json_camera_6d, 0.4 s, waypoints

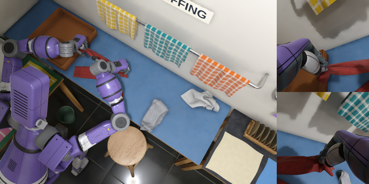R -91 -130 1294, 11 29 95, 86 -51 5, 0, tips 13 42 124, 21 47 125, 5 49 126, -13 47 122. L -322 -271 1344, 3 22 98, -25 95 -21, 0, tips 15 -40 125, 22 -50 126, 8 -50 125, -12 -47 121. Base. Camera 2126, 1 -35 -93
{"right": {"position": [-0.091, -0.130, 1.294], "rotation": [-0.502, -0.810, 0.302, 0.858, -0.512, 0.051], "gripper": 0.000, "thumb": [0.013, 0.042, 0.124], "index": [0.021, 0.047, 0.125], "middle": [0.005, 0.049, 0.126], "ring": [-0.013, 0.047, 0.122]}, "left": {"position": [-0.322, -0.271, 1.344], "rotation": [0.969, 0.234, -0.079, -0.246, 0.947, -0.206], "gripper": 0.000, "thumb": [0.015, -0.040, 0.125], "index": [0.022, -0.050, 0.126], "middle": [0.008, -0.050, 0.125], "ring": [-0.012, -0.047, 0.121]}, "base": [0.000, 0.000, 0.000]}

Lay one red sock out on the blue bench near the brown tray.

{"right": {"position": [-0.086, -0.096, 1.360], "rotation": [-0.509, -0.807, 0.299, 0.857, -0.508, 0.089], "gripper": 0.000, "thumb": [0.020, 0.078, 0.104], "index": [0.018, 0.025, 0.113], "middle": [0.005, 0.036, 0.119], "ring": [-0.013, 0.047, 0.122]}, "left": {"position": [-0.332, -0.244, 1.413], "rotation": [0.969, 0.236, -0.074, -0.247, 0.937, -0.248], "gripper": 0.000, "thumb": [0.020, -0.078, 0.103], "index": [0.019, -0.027, 0.114], "middle": [0.005, -0.039, 0.119], "ring": [-0.012, -0.047, 0.121]}, "base": [0.000, 0.000, 0.000]}
